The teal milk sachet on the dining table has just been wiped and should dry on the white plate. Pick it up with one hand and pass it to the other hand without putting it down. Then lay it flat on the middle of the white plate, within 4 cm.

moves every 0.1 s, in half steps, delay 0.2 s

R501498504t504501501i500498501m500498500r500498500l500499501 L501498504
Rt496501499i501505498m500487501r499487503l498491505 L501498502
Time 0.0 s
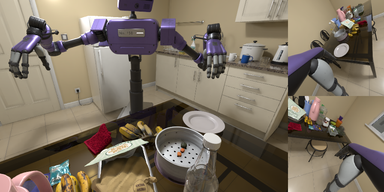C525 R314566489500600500483500401168t526482716i537682718m507683719r478684713l451681680e273543625 L625576517500600500517500599168t526518716i537318718m507317719r478316713l451319680e667581634

Rt494517503i502487503m499487501r497487503l496489506
Rt491530505i502487504m499487501r497487502l497489505 L501498502
Rt494531504i501487503m499487500r499487502l497489505
Rt498531502i500487502m500487500r500487501l497489505
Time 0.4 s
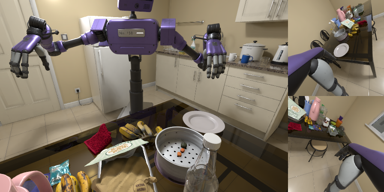C525 R314566489500600500483500401148t521497719i539673721m506670720r475670716l447669686e273543625 L625576517500600500517500599168t526518716i537318718m507317719r478316713l451319680e667581634

Rt502531500i500491502m500487500r501487501l498489504
Rt504530499i500502500m500488500r501487501l498495502
Rt505529497i500506499m500489500r501487500l498504499
Rt505528496i500502500m500490500r501487500l498504499
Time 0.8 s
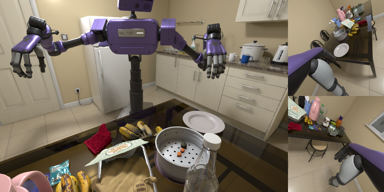C525 R314566489500600500483500401092t521538721i539659724m506653720r476653717l446653692e273543625 L625576517500600500517500599168t526518716i537318718m507317719r478316713l451319680e667581634

Rt505527494i500496501m501490500r501487499l499504499
Rt505526493i500497501m501490500r501488499
Rt505526492i500501500m500491500r501489499l499502499
Rt505525491i500501500m500491500r501492498l501497501
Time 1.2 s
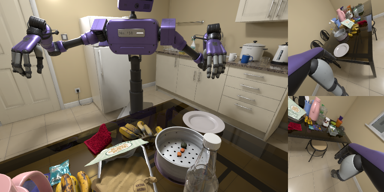C525 R314566489500600500483500401051t527572715i538659724m507640720r477636716l443659690e273543625 L625576517500600500517500599168t526518716i537318718m507317719r478316713l451319680e667581634

Rt505524489i500501500m500491499r500494498l501495501
Rt505523488m500491499r500496498l502495502
R499496504t504517490i500501500m500493499r500496498l501497501
Rt503512491i500499500l501497501
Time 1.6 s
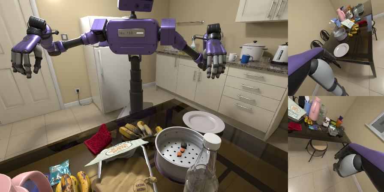C525 R314566489500600500483500401015t533603702i538660724m507628720r478627714l444655692e273543625 L625576517500600500517500599168t526518716i537318718m507317719r478316713l451319680e667581634

Ri500499500l499504499
Rt501503497i500502500l499504499
hold
Rt497489508i499506499l503505498
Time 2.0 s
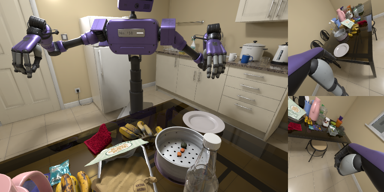C525 R314566489500600500483500401000t536615693i538656725m507624719r478625713l445654692e273543625 L625576517500600500517500599168t526518716i537318718m507317719r478316713l451319680e667581634

Ri500498500l499504499
Rl498504499
hold
Ri500494501
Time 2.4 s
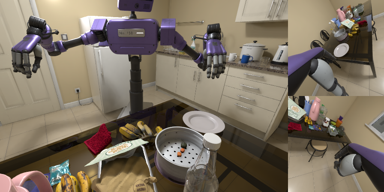C525 R314566489500600500483500401010t534605701i538658724m507624719r478625713l445658691e273543625 L625576517500600500517500599168t526518716i537318718m507317719r478316713l451319680e667581634

Ri500494500l499502499
Ri500495500l499503499
Ri500498500l499504499
Ri499494500
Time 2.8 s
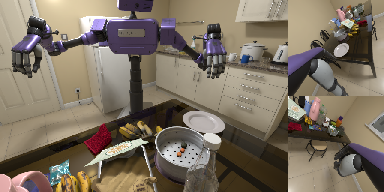C525 R314566489500600500483500401007t534604701i538651725m507624719r478625713l444657691e273543625 L625576517500600500517500599168t526518716i537318718m507317719r478316713l451319680e667581634

Rl499501500
Ri500496500l499501500
Ri500496500
Ri500496500l501499500
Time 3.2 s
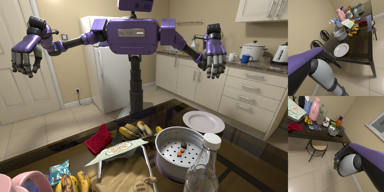C525 R314566489500600500483500401005t534604701i537646725m507624719r478625713l443660690e273543625 L625576517500600500517500599168t526518716i537318718m507317719r478316713l451319680e667581634

R502498501t495461514i499526495m500498500r500499500l509494500
R513496488498498501500t493437517i499520495l508488500
R525494472498496501500i499514495
R537492456496496501500t497470504i500496498
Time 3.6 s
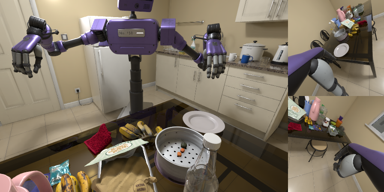C525 R315566488500600500484500401046t529571714i537663721m507623719r478624713l451649693e273544624 L625576517500600500517500599168t526518716i537318718m507317719r478316713l451319680e667581634

R545488446494494500500i500490499l500493499
R555486437494492500500i500488500l500489500
R562486426492492500500i500487500l500489500
R567486421490492501500i500487500l500489500
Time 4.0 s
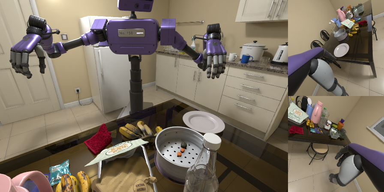C525 R324564477500600498488498401070t526542718i537653719m507622719r478624713l452638691e279547610 L625576517500600500517500599168t526518716i537318718m507317719r478316713l451319680e666581635

R569486420490492501500i500488500l500496500
R567484421487492499500i500488500l500495500
R569484420487492499500i500488500
R569486420485492500500i500488500
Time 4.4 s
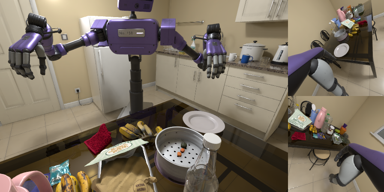C525 R338562459501600495494496400063t526541718i537638719m507622719r478624713l452629691e290549592 L625576517500600500517500599168t526518716i537318718m507317719r478316713l451319680e666582635

R569486420485492500500i500489500
R567486421485492500500t500504500i500501500m500499500
R567486421485492500500t500500501i500498500m501500500e559500437
R567486421485492500500t500503500i500498500m500499500e562498439
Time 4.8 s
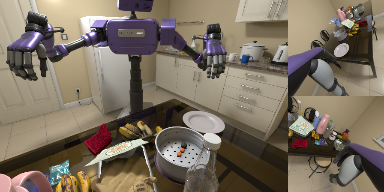C525 R353560441502600491501491400056t526542718i536625719m507622719r478624713l452627691e301548576 L625576517500600500516500599168t526518716i537318718m507317719r478316713l451319680e666582635

R569484420485492498500t500498500i500495500m500501500e563498443
R569484420485494498500
R567484421485494498500
R567486421483494499500
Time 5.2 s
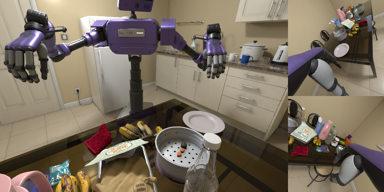C525 R367557422503599487508487401055t526542718i536623719m507622719r478624713l452627691e314544563 L625576517500600500516500599168t526518716i537318718m507317719r478316713l451319680e666582635

R564486419483494499500
R565486421484494501500
R567484421484494501500
R569486420483494499500
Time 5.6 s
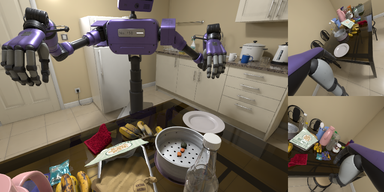C525 R381555404504598483514483403055t526541718i536623719m507623719r478624713l452627691e329539552 L625576517500600500516500599168t526518716i537318718m507317719r478316713l451319680e666582635

R565486421483494499500
R562486424483494499500
R559484429483496499500
R555486437483498499500
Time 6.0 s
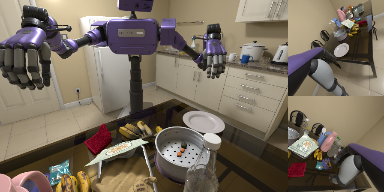C525 R395552386507598480521479405055t526541718i536623719m507623719r478624713l452627691e346531542 L625576517500600500516500599168t526518716i537318718m507317719r478316713l451319680e666582635

R548488443484498501500
R538490452484498501500
R533490462485500500500
R525492472485500500500
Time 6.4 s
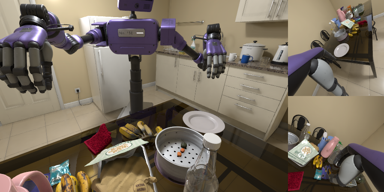C525 R406550373508597476526475407055t526541718i536623719m507623719r478624713l452627691e363521536 L625576517500600500516500599168t526518716i537318718m507317719r478316713l451319680e666582635

R519492480
R510496491
hold
hold
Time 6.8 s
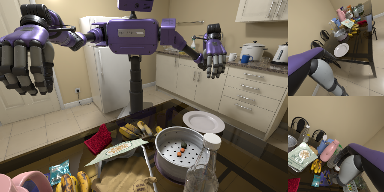C525 R411549367509596473527471408055t526541718i536623719m507623719r478624713l452627691e370517534 L625576517500600500517500599168t526518716i537318718m507317719r478316713l451319680e667581634

hold
hold
hold
hold
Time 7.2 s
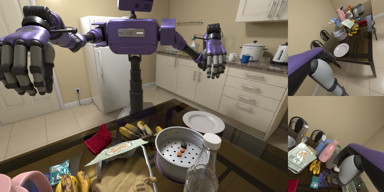C525 R411549367508595471526469408055t526541718i536623719m507623719r478624713l452627691e368520535 L625576517500600500517500599168t526518716i537318718m507317719r478316713l451319680e667581634

R498494507
hold
R500496506
hold
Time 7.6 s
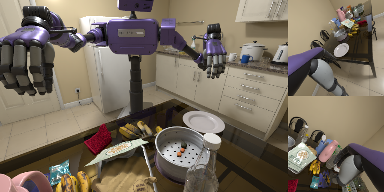C525 R410549367508595471526469408055t526541718i536623719m507623719r478624713l452627691e368520535 L625576517500600500517500599168t526518716i537318718m507317719r478316713l451319680e667581634

Rt501503500
Rt499506501
Rt501515498
Rt501515497
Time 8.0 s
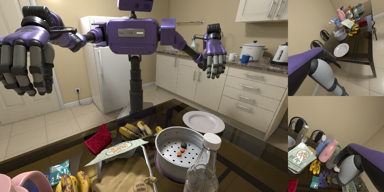C525 R411549366508595471526469408053t526544718i536623719m507623719r478624713l452627691e368520535 L625576517500600500517500599168t526518716i537318718m507317719r478316713l451319680e667581634

Rt502515497
Rt502514497
Rt502514497
Rt502513496
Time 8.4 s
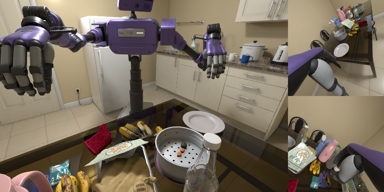C525 R410549366508595471526469408034t528563715i536623719m507623719r478624713l452627691e368520535 L625576517500600500517500599168t526518716i537318718m507317719r478316713l451319680e667581634

Rt502512497
Rt502511497
Rt502510498
Rt502510497
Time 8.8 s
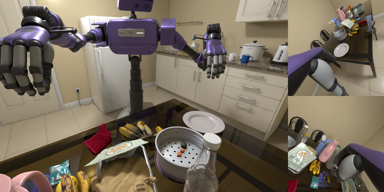C525 R410549366508595471526469408018t531579711i536623719m507623719r478624713l452627691e368520535 L625576517500600500517500599168t526518716i537318718m507317719r478316713l451319680e667581634

Rt502510497
Rt502510496
R500498508t502510496 L501500502
R500506506t502509496e541484490 L501508502e509498481
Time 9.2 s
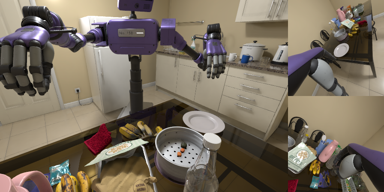C525 R410549366508595471526469408006t533591707i536623719m507623719r478624713l452627691e368520535 L625576517500600500517500599168t526518716i537318718m507317719r478316713l451319680e667581634

R500518506t501507497e543500490 L501520502e509510479
R500534506t501504499e542516488 L501530502e507522479
R502540506e538524489 L501536502e507526481
R502546508e538530487 L499544504e506532484
